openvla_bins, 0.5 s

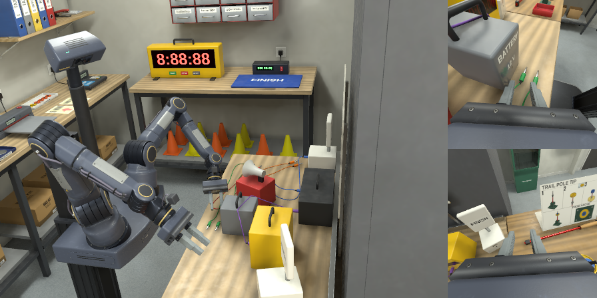R -62 278 1264, 79 61 -7, -41 44 -80, 32. L -31 256 1950, 8 89 -44, -99 10 2, 32. Base. Camera 1957, -8 -89 -45

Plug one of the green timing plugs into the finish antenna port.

128 128 128 128 128 128 74 131 172 107 129 136 113 73 128 128 128
